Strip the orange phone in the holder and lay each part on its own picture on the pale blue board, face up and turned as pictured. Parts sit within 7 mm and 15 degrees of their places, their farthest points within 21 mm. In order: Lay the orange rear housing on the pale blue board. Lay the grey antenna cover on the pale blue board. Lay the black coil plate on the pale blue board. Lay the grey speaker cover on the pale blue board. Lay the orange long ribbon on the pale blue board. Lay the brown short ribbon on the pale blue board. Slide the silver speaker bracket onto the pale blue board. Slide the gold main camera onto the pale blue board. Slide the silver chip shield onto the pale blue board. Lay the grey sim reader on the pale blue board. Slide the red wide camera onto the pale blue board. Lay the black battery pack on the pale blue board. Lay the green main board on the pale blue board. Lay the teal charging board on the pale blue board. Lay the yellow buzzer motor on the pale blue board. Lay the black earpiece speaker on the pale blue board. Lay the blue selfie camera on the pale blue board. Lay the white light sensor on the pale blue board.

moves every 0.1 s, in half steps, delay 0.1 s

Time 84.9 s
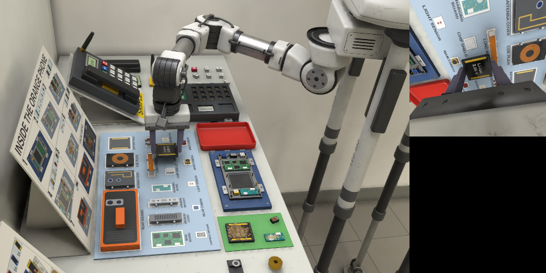C535 R483684488501600500401501486057e511635572

R406510541
R408510542
R414510538
R422510534
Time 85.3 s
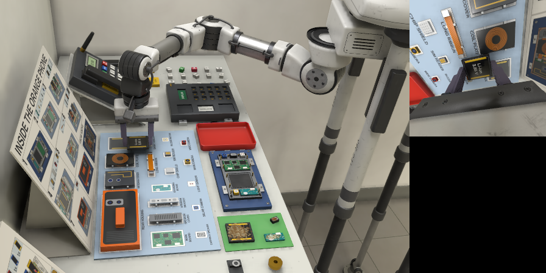C535 R463686497501600500401501486057e511636573

R443512525
R465510516
R486506505
R496502502500500502500
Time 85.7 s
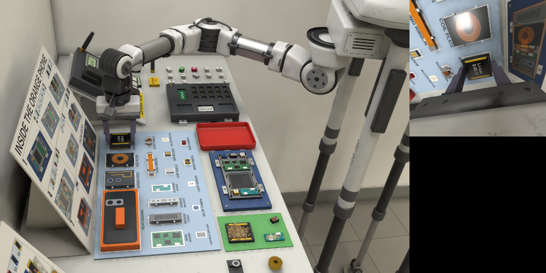C535 R453689502501600500401501486057e510637571

hold
R500498500
hold
hold
R500508500
